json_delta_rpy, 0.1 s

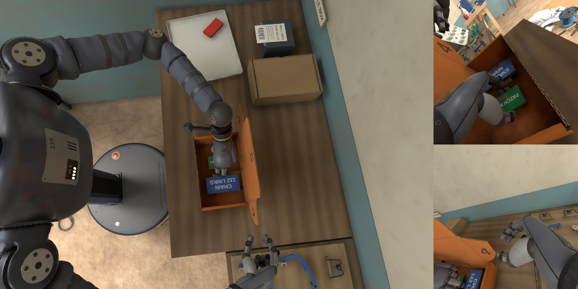R 579 -259 183, 13 81 -57, 99 -17 0, 22, tips 15 28 124, 23 65 125, 6 65 125, -10 40 66, -21 39 60. L 504 -5 18, 0 -1 -100, -1 100 -1, 42, tips 15 -17 124, 23 -74 125, 6 -74 125, -10 -43 55, -22 -42 51. Base. Camera 474 -149 902, 3 23 -97, 99 -12 0

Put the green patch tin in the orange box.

{"right": {"grip": 0.24}, "left": {"grip": 0.44, "thumb": {"thumb_x": 0.0, "thumb_y": 7.2, "thumb_z": 0.1}, "index": {"index_x": 0.0, "index_y": -5.1, "index_z": 0.1}, "middle": {"middle_x": 0.0, "middle_y": -5.1, "middle_z": 0.1}}}
